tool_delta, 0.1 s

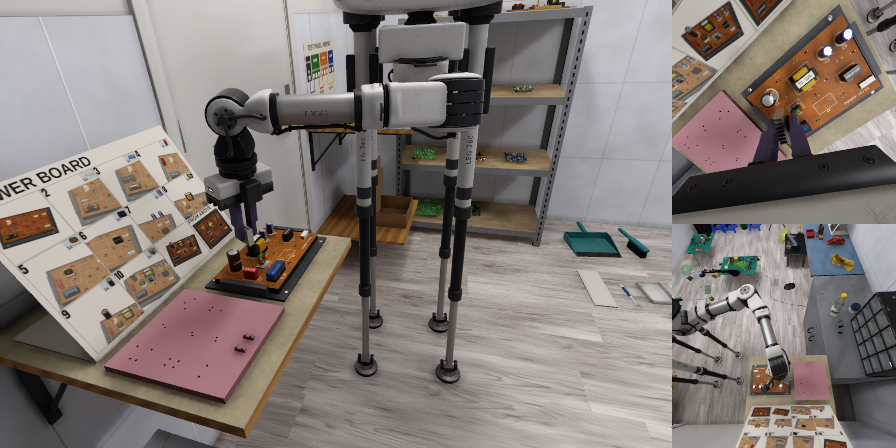R -192 341 630, -7 100 6, 70 1 72, 16. Base. Camera 437, -3 47 88, 100 6 0

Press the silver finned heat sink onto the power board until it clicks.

R499512500498500519493
